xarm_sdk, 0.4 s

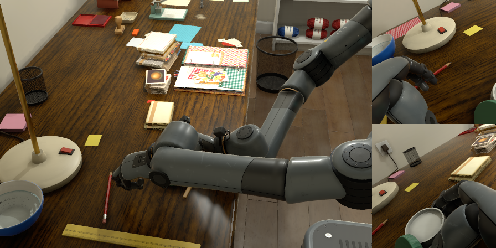R 660 146 772, 74 43 -52, 51 -86 1, 57, tips 15 1 124, 26 74 124, 6 74 124, -14 43 57. L 699 264 800, -3 -27 -96, -100 0 3, 77, tips 17 0 124, 28 -94 125, 6 -93 125, -13 -40 66. Camera 460 1013 1544, 14 -79 -59, -99 -17 -1
right.set_servo_cartesian([660.4, 145.7, 772.4, 178.9, -58.6, 31.4])
right.set_gripper_position(502)
right.move_thumb(14.5, 1.0, 124.3)
right.move_index(26.0, 73.9, 124.0)
right.move_middle(5.6, 74.5, 123.8)
right.move_ring(-13.6, 43.2, 56.7)
left.set_servo_cartesian([699.1, 264.1, 799.8, 178.4, -15.4, -89.7])
left.set_gripper_position(684)
left.move_thumb(16.8, 0.2, 123.8)
left.move_index(27.9, -93.9, 125.1)
left.move_middle(5.6, -93.1, 124.9)
left.move_ring(-13.1, -40.2, 66.5)

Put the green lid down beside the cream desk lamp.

right.set_servo_cartesian([661.0, 145.5, 770.6, 179.1, -58.6, 31.2])
right.set_gripper_position(368)
right.move_thumb(18.1, 37.2, 122.3)
right.move_index(25.0, 58.4, 120.5)
right.move_middle(5.6, 60.8, 119.9)
right.move_ring(-13.5, 42.8, 56.6)
left.set_servo_cartesian([677.7, 254.0, 806.4, 176.0, -29.1, -84.1])
left.set_gripper_position(717)
left.move_thumb(16.9, 2.2, 123.8)
left.move_index(27.8, -95.8, 125.0)
left.move_middle(5.6, -95.5, 124.9)
left.move_ring(-13.3, -40.2, 67.2)
